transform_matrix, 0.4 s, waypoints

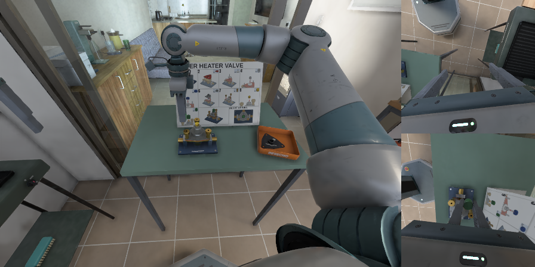R 589 -142 133, 1 0 -100, 93 -38 1, 27. L 542 316 236, 0 0 -100, 0 100 0, 128. Camera 133 -31 467, 68 -28 -68, -38 -93 0
right matrix: 0.377 0.926 0.011 0.589 0.926 -0.377 0.002 -0.142 0.006 0.009 -1.000 0.133; gripper: 0.027
left matrix: -1.000 0.000 -0.003 0.542 0.000 1.000 -0.001 0.316 0.003 -0.001 -1.000 0.236; gripper: 0.128

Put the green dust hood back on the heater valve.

right matrix: 0.377 0.926 0.000 0.541 0.926 -0.377 -0.001 -0.184 -0.001 0.000 -1.000 0.144; gripper: 0.017
left matrix: -1.000 0.000 -0.001 0.542 0.000 1.000 0.001 0.315 0.001 0.001 -1.000 0.236
